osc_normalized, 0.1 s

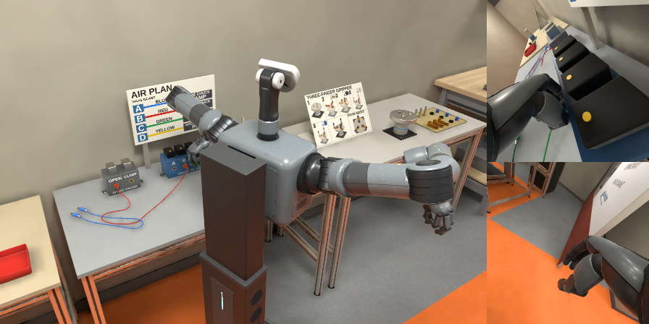R 324 -469 253, 5 -1 -100, -36 -93 -1, 30, tips 17 23 123, 26 70 124, 6 70 124, -13 40 66. L 286 622 60, 3 2 -100, 97 -25 2, 8, tips 16 -34 124, 24 -58 125, 6 -59 125, -14 -43 56. Base. Camera -800 -660 1075, 64 57 -52, 67 -75 0

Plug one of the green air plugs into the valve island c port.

[-0.007, -0.003, 0.002, 0.000, 0.000, 0.000, 0.37, 0.000, 0.000, 0.000, 0.000, 0.000, 0.000, 0.000, 0.000, 0.000, 0.000, 0.000, 0.000, -0.008, 0.001, -0.005, 0.000, 0.000, 0.000, 1.00, 0.000, 0.000, 0.000, 0.000, 0.000, 0.000, 0.000, 0.000, 0.000, 0.000, 0.000, 0.000, -0.001, 0.000, 0.001]
